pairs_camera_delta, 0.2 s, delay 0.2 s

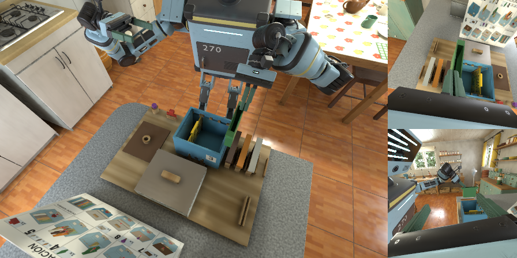R -186 -336 658, 92 36 -17, -38 68 -63, 110. L 159 -70 601, -26 93 26, -91 -33 24, 2. Base. Camera 743, -2 -55 -84

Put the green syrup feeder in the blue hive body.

R: position x=+0 y=+0 z=+0 | L: position x=-86 y=-32 z=+23 rotation rx=-0.1 ry=+0.0 rz=+0.1 grip=-2
